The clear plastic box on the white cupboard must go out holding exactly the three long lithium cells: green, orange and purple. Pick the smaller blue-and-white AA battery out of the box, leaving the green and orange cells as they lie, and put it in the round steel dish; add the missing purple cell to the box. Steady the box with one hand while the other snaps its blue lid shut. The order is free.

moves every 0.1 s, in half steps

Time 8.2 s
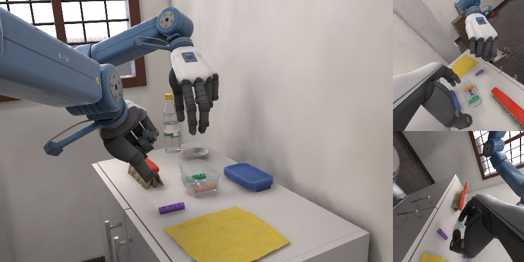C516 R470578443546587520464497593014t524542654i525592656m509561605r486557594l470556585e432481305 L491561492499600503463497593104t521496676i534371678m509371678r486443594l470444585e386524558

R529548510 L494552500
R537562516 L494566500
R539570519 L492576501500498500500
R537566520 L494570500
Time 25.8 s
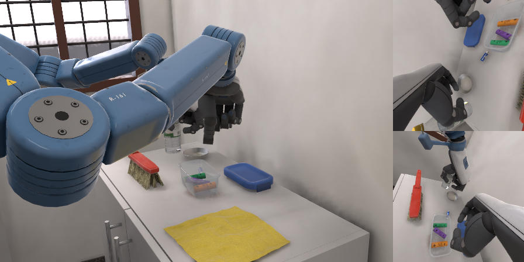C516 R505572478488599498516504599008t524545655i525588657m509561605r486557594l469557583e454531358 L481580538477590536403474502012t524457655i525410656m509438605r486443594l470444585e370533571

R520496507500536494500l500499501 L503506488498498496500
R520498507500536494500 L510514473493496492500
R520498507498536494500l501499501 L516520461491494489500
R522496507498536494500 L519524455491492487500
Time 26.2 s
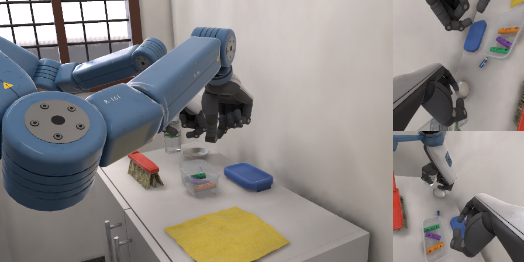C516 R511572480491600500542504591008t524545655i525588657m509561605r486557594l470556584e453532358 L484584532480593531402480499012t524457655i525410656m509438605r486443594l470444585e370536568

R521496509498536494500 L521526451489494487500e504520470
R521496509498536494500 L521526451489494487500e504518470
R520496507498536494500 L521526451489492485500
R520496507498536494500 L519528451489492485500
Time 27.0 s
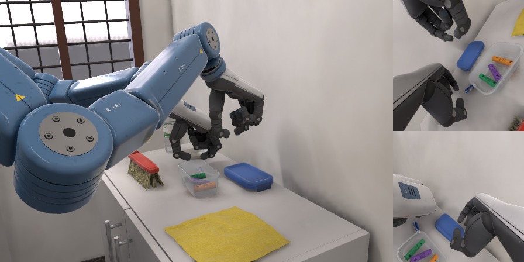C516 R521571483498600501582501558008t524545655i525588657m509561605r486557594l470555585e453538365 L495596510496599515400497491012t524457655i525409656m509438605r486443594l470444585e369546554

R514498505498524496500 L517520457491494487500
R510498505498520496500 L512518467493496488500
R506498504498514496500 L505510484
R502498504498510498500
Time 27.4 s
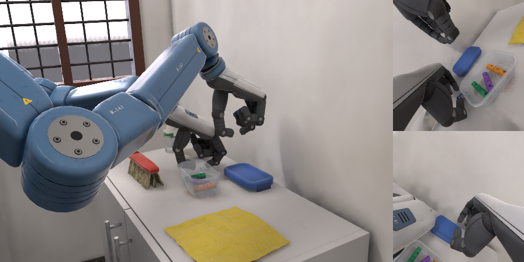C516 R524571483499600500589501546008t524545655i525588657m509561605r486557594l470555585e453540370 L498600504501599511401502488012t524457655i525409656m509438605r486443594l470444585e369550549

L498496500
hold
R498496500500500498500
hold
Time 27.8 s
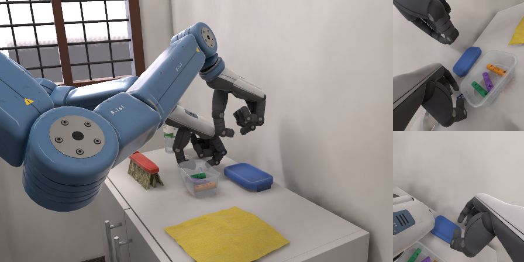C516 R524571483500600500589500545008t524545655i525588657m509561605r486557594l470555585e453540371 L498599504501599511401503488012t524457655i525409656m509438605r486443594l470444585e369550549

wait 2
Rt500496506i499505506m499500506
Rt500481517i497525519m498505529
Rt500463522i500544521m497535560
Rt500450514i508549511m498569563
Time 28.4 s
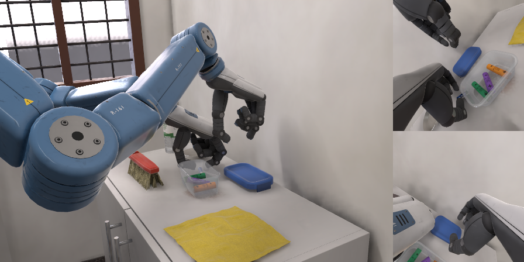C516 R524571483500600500589500545046t524525672i523616677m507568640r486557594l470555585e453540371 L498599504501599511401503488012t524457655i525409656m509438605r486443594l470444585e368550549

Ri506528501m500578538
Rt497479498i508513498m503551510
Rt497491497i504505498m503523499
Ri503507498
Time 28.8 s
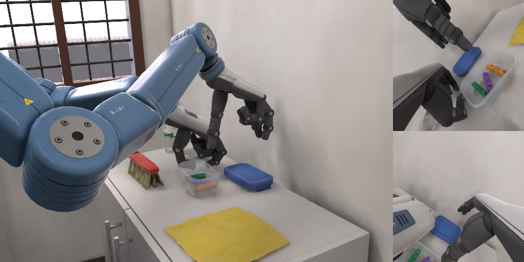C516 R524571483500600500589500545135t523488676i532643679m508644678r486557594l470555585e453540371 L498599504501599511401503488012t524457655i525409656m509438605r486443594l470444585e368550549

Rt499497499
Rm500501500 L498502500
L498506500
L496510500
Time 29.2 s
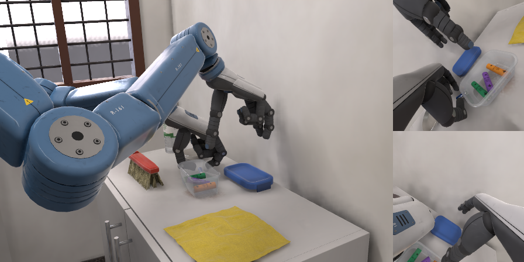C516 R524571483500600500589500545136t521484675i533649677m509649678r486557594l470555585e453540371 L498600504501599511401503488012t524457655i525409656m509438605r486443594l470444585e368550548

L498510500
L498510500e504498500
L498508500
L496508502
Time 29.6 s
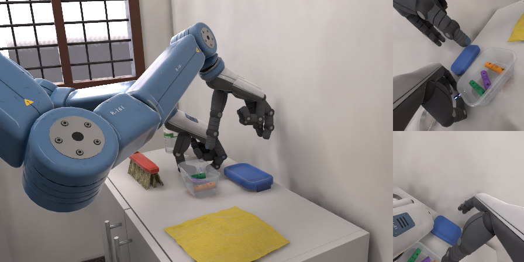C516 R524571483500600500589500545136t521484675i533649677m509649678r486557594l470555585e453540371 L498603504501599511401503488012t524457655i525409656m509438605r486443594l470444585e368550549

L496510500
L498510500
L498496500
L496496500
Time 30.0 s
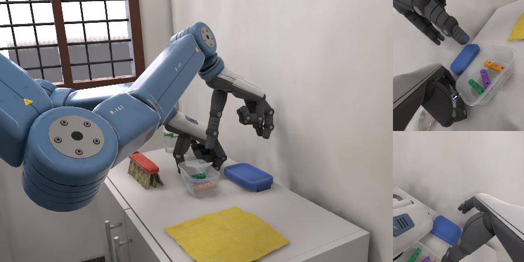C516 R524571483500600500589500545136t521484675i533649677m509649678r486557594l470555585e453540371 L498604504501599511401503488012t524457654i525410656m509438605r486443594l470444585e368551548

hold
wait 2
Li499501501
hold
hold
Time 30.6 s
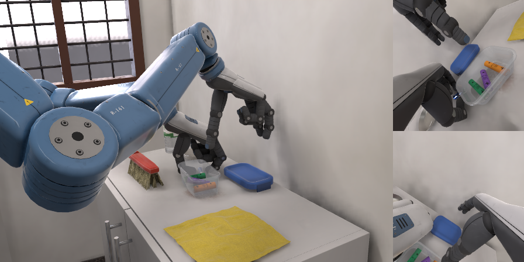C516 R524571483500600500589500545136t521484675i533649677m509649678r486557594l470555585e453540371 L498604504501599511401503488012t524457655i525410657m509438605r486443594l470444585e368551548

L498498500
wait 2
Rt500508502i500497501m500496500 Lt500497500i500504500
Rt500512501i500493501m500493500 Lt500495500i501505500
Rt500513501i500490501m500490500 Li501506500
Rt500511500i500490500m500489500 Lt500497500i501505500
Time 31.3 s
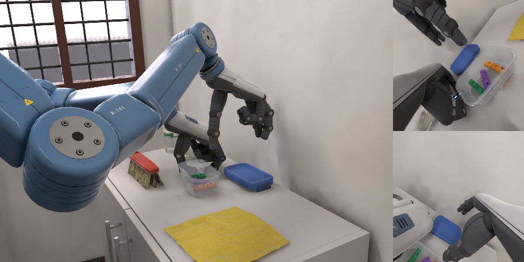C516 R524571483500600500589500545124t521496677i533641678m509642678r486557594l470555585e453540371 L498604504501599511401503488005t524453655i525414657m509438605r486443594l470444585e368551548

Rt500510500i500491500m500489500 Lt500498500i500505500
Rt500505500i500491500m500489500 Lt500497500i500505500
Rt500505500i501496500m500495500 Lt500497500i500505500
Ri501497500m500495500 Lt500496500i501505500
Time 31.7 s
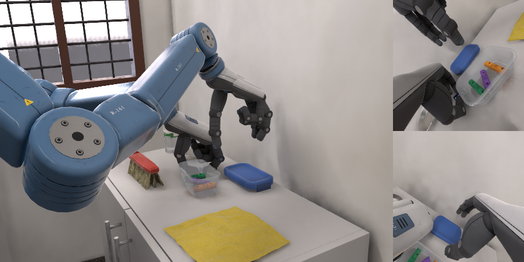C516 R524571483500600500589500545103t521505677i533630678m509629678r486557594l470555585e453540371 L498603504501599511401503488000t524450655i526419657m509438605r486443594l470444585e368551548

Rt500502500i500496500 Lt500499499i500502499
Rt500503500i500499500r500500499l500500499 Lt501497497i501504497m500500497r500500497l500500497
Rt500501500r500500499l500500501 Lt501494496i501506496m500501495r500500496l501500496
Rt500499500i500501500r499500500l500500501 Lr500500496
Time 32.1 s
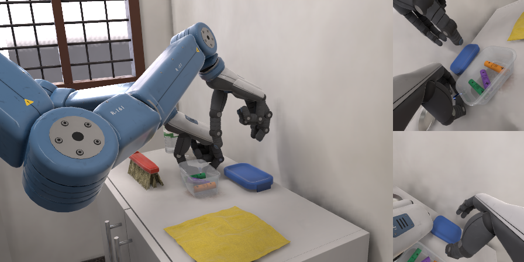C516 R524571483500600500589500545098t521508677i534628678m509626678r486557594l470556584e453540371 L498604504501599511401503488000t525450654i526421656m509438603r486443592l470444583e368551548

Rt500499500i500498500r500500501l500500501 L498498500t501493498i501506498m500500495r500500496l501499496
Lm500500495r500500496
Lr500500496l501499497
L498500500i501506497m500500496r500499496l500499497
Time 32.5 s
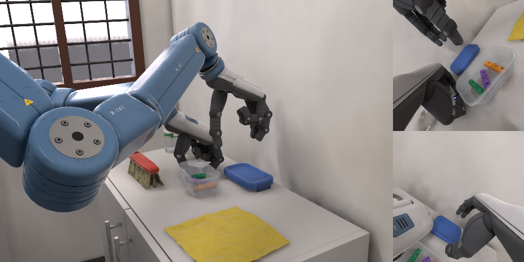C516 R524571483500600500589500545098t521507677i534626678m509626678r486557594l469555585e453540371 L498604504501599511401503488000t525449654i526421656m509439596r486443587l470443578e368551548

Lm500500496r500499496l500499497
hold
Lm500499496r499499497l500499497
hold
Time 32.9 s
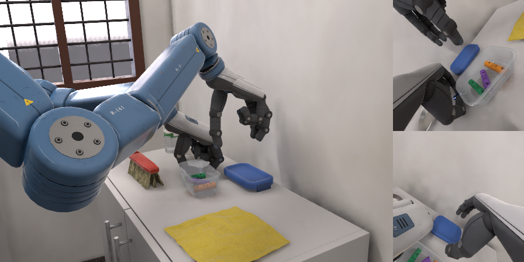C516 R524571483500600500589500545098t521507677i534626678m509626678r486557594l469555585e453540371 L498604504501599511401503488000t525449654i526421656m509438592r486442583l470442575e368551548

Lm500498498r499498498l500499498
hold
Lm500499499r500498498
L498498502
L498494502
L496484504
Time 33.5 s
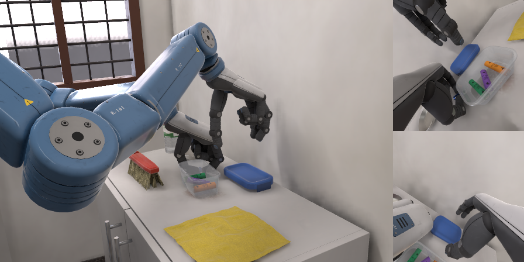C516 R524571483500600500589500545098t521507677i534626678m509626678r486557594l469555585e453540371 L498604504501599511401503488000t525449654i526421656m509436589r486440580l469441573e368551548

L495472508
L493462518
L492458531
L489460551504500502500
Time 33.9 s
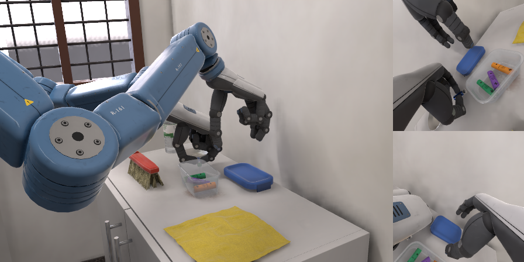C516 R524571483500600500589500545098t521507677i534626678m509626678r486557594l469555585e453540371 L497596509502599512401503488000t525449654i526421656m509436589r486440580l469441573e367549552

L487470571512502507500
L487482583521502511500e511466539
L488490589525502512500
L488494587525504512500
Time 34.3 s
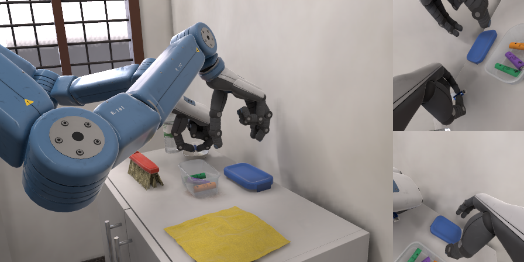C516 R524571483500600500589500545098t521507677i534626678m509626678r486557594l469555585e453540371 L494593527495596526401498490000t525449654i526421656m509436589r486440580l469441573e368544560

L487496581523504511500
L488496565521502509500
L491496545514502507500
L496496526510500503500
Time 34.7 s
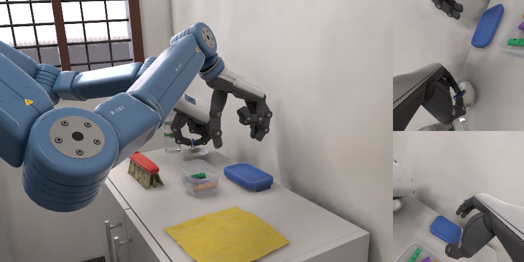C516 R524571483500600500589500545098t521507677i534626678m509626678r486557594l469555585e453540371 L492592541490592538401493491000t525449654i526421656m509436589r486440580l469441573e368540565

L497496512
hold
hold
hold
L498508500
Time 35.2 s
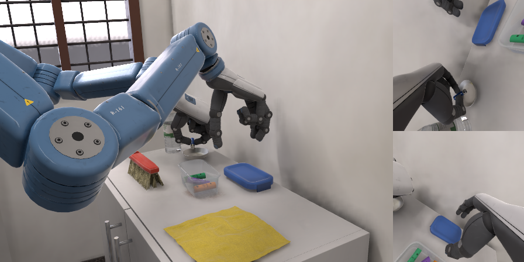C516 R524571483500600500589500545098t521507677i534626678m509626678r486557594l469555585e453540371 L492592541490591540401493491000t525449654i526421656m509436589r486440580l469441573e368540566

L498516500
L496522500
L498520500
L498520500
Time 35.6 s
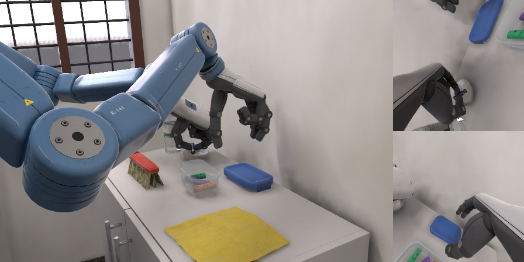C516 R524571483500600500589500545098t521507677i534626678m509626678r486557594l469555585e453540371 L492597541490591540401493491000t525449654i526421656m509436589r486440580l469441573e368541565

L498516500
L496510500
Lt501495498i501505498r500499499
Lt500498499i500502499
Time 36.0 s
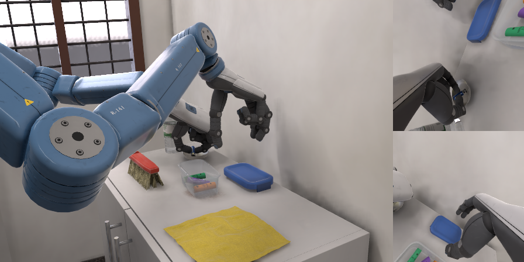C516 R524571483500600500589500545098t521507677i534626678m509626678r486557594l469555585e453540371 L492599541490591540401493491000t525449654i526421657m509436589r486439579l469441573e367542564

Lt500501500i500499500r500501500
Lr500501500
Lt500501500i500499500
Lt500501500
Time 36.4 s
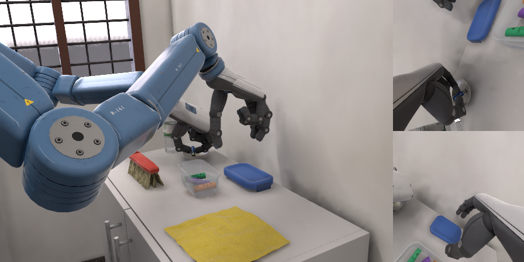C516 R524571483500600500589500545098t521507677i534626678m509626678r486557594l469555585e453540371 L492599541490591540401493491002t525451654i526420657m509436589r486440580l469441573e367542564

Lt500503500i499497500
Lt500504500i499494500m500501507r500501502l500500503
Lt500503500m500503510r500502509l500501505
Lt500501500m500502511r500500507l501503508
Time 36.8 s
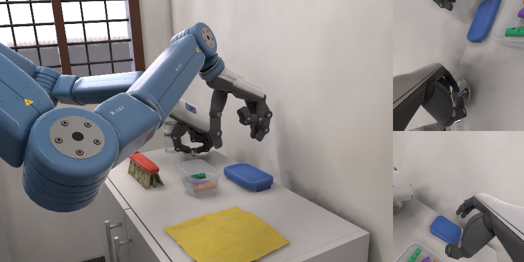C516 R524571483500600500589500545098t521507677i534626678m509626678r486557594l469555585e453540371 L492599541490591540401493491007t524454654i525414657m509439597r486442585l469442577e367542564

Li500498500m500500504r500501505l501502505
Li500499500m500500503r500500503
Lm500500503r499500503l500500502
Lr499500503l500500502
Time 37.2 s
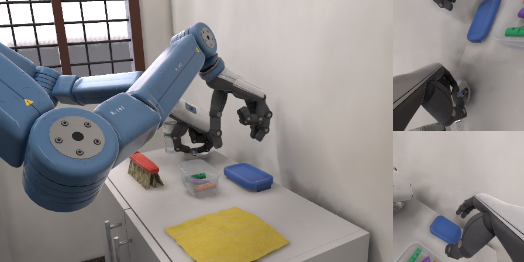C516 R524571483500600500589500545098t521507677i534626678m509626678r486557594l469555585e453540371 L492599541490591540401493491007t524454654i525413657m509439602r486442590l469443581e367542564

Lm500500503r500500503l500500502
Lm499499503r500500503l501500502
L498494500r500501502e506492502
L498480500r500501502l501501501
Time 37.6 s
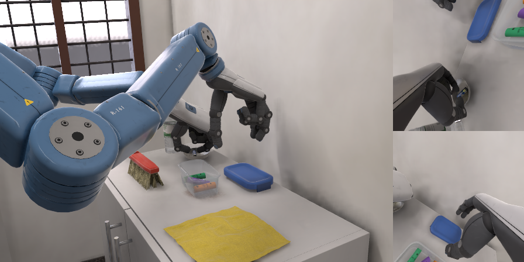C516 R524571483500600500589500545098t521507677i534626678m509626678r486557594l469555585e453540371 L492599541490591540401493491008t524454654i525412657m509439605r486443593l470444584e367542564

L496462500498500500500l500501501
L492448495492496499500
L487442485486492497500
L480444475480488493500
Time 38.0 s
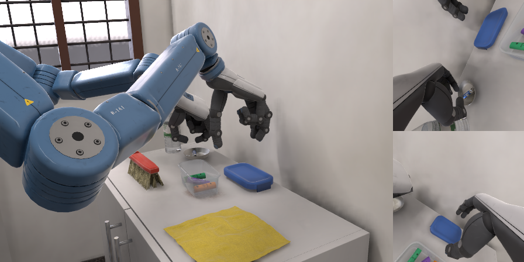C516 R524571483500600500589500545098t521507677i534626678m509626678r486557594l469555585e453540371 L491589539491594533401495488008t524454654i525412657m508438605r486443594l469445585e367540566

L478448471478486493500
L480460477480488495500
L487472483486492497500
L492488493e502496502
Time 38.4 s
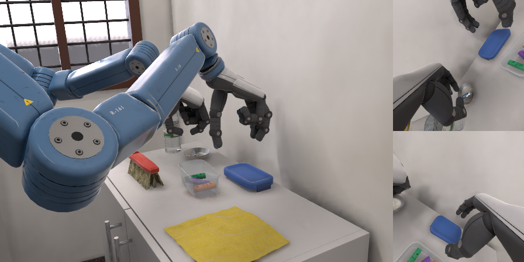C516 R524571483500600500589500545098t521507677i534626678m509626678r486557594l469555585e453540371 L488582533493598520402497481008t524454654i525412657m508438605r486443594l469445585e364543567

L496494496498498500500
hold
hold
hold
Lt500504506i498494508
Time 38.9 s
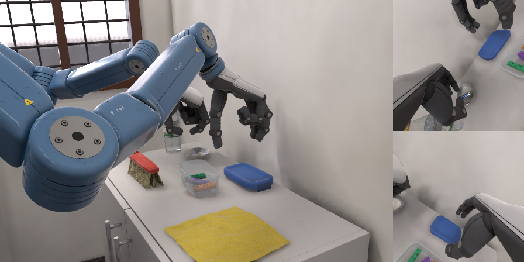C516 R524571483500600500589500545098t521507677i534626678m509626678r486557594l469555585e453540371 L487581533492598520402496480008t524454655i525412657m508438605r486443594l469445585e364542567

L496498502t500518517i496475519
Lt500537522i495454519
Lt500551514i497455510
Li501473501
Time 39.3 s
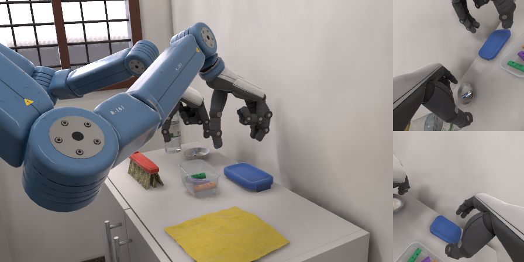C516 R524571483500600500589500545098t521507677i534626678m509626678r486557594l469555585e453540371 L487582533492598520402496480081t524501678i520360678m508438605r486443594l469445585e364542567

Lt497521498i502486497
Lt497509498
hold
Lt500499500i500498499
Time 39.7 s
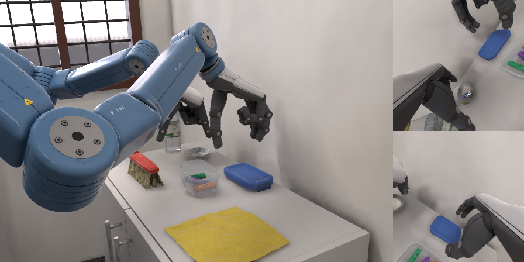C516 R524571483500600500589500545098t521507677i534626678m509626678r486557594l469555585e453540371 L487582533492598520402496480096t521515675i521357678m508438605r486443594l469445585e364542567

R500508502 L496494494496500498500t500492501i500502500
R506524504502500498500 L493488486488498497500t500489501i500505500
R512546505502500496500 L489484479480496493500t500489500i500504499
R518564505502500494500 L484480469471494490500t500490500i500504498
